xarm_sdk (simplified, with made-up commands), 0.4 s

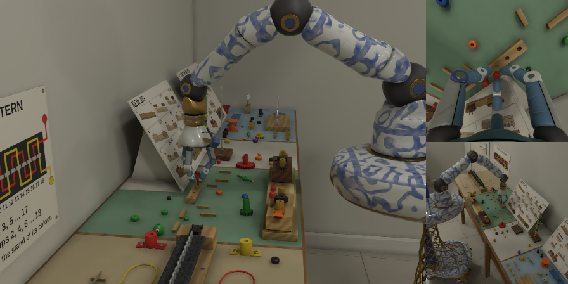R 594 -26 57, 0 0 -100, 95 32 0, 21, tips 0 -19 146, 16 9 147, -16 10 146. Base. Camera 349 1173 503, 15 -95 -27, -99 -16 -1
arm.set_servo_cartesian([594.3, -26.2, 57.3, 180.0, -0.1, 108.9])
arm.set_gripper_position(127)
arm.move_thumb(0.0, -18.6, 146.5)
arm.move_index(15.9, 9.3, 146.9)
arm.move_middle(-16.1, 9.6, 146.2)
base.move(0.0, 0.0, 0.0)

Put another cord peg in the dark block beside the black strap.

arm.set_servo_cartesian([594.3, -26.3, 57.4, 180.0, -0.1, 108.9])
arm.set_gripper_position(44)
arm.move_thumb(0.0, -10.2, 146.6)
arm.move_index(8.1, 4.6, 146.1)
arm.move_middle(-10.4, 6.6, 146.3)
